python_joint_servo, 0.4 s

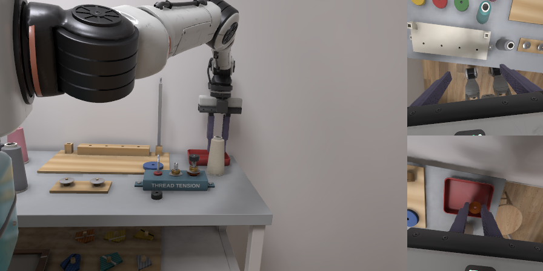R joints -62 131 10 44 -33 70 165, 489 -620 49, 0 0 -100, -24 -97 0, 32. L joints 112 24 -86 106 -67 97 -96, 369 53 208, 0 0 -100, 0 -100 0, 128. Torso joints 291. Base. Camera -343 -218 316, 89 -38 -24, -38 -92 6
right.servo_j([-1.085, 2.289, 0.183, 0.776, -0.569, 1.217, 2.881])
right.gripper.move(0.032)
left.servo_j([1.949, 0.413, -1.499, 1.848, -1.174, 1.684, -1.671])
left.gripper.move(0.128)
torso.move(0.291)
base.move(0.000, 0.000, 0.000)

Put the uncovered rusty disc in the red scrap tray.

right.servo_j([-1.104, 2.266, 0.224, 0.786, -0.609, 1.203, 2.890])
right.gripper.move(0.026)
left.servo_j([1.951, 0.412, -1.498, 1.846, -1.172, 1.686, -1.671])
torso.move(0.290)
